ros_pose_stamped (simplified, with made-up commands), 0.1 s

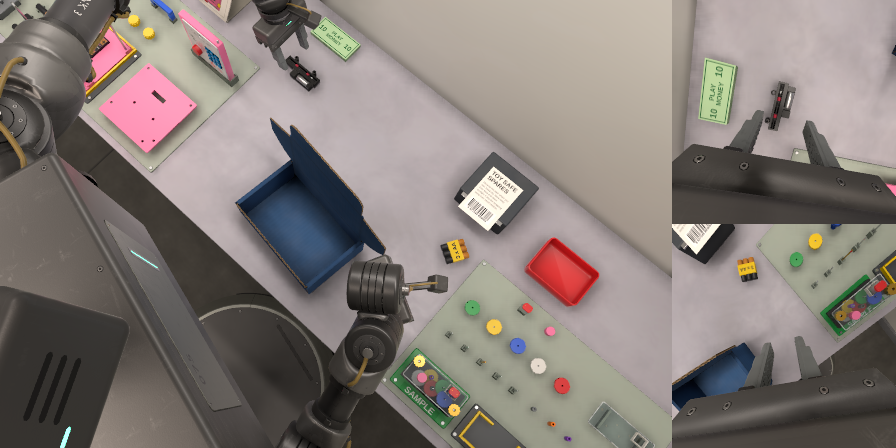R 405 -76 178, 23 -5 -97, -25 -97 -1, 30. L 531 478 87, 6 -22 -97, -96 -27 0, 56. Base. Camera 242 -151 1222, 14 22 -97, 84 -55 -1
right_pose: {position: {x: 0.4046, y: -0.0761, z: 0.1783}, orientation: {x: 0.986, y: -0.123, z: 0.116, w: 0.011}}
right_gripper: {position: 0.0305}
left_pose: {position: {x: 0.5314, y: 0.4782, z: 0.0867}, orientation: {x: 0.792, y: -0.599, z: 0.090, w: 0.069}}
left_gripper: {position: 0.0559}
base: {forward: 0.0000, left: 0.0000, turn_left: 0.000}

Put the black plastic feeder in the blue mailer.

right_pose: {position: {x: 0.4047, y: -0.0762, z: 0.1782}, orientation: {x: 0.986, y: -0.123, z: 0.116, w: 0.012}}
left_pose: {position: {x: 0.5354, y: 0.4770, z: 0.0455}, orientation: {x: 0.792, y: -0.599, z: 0.091, w: 0.069}}
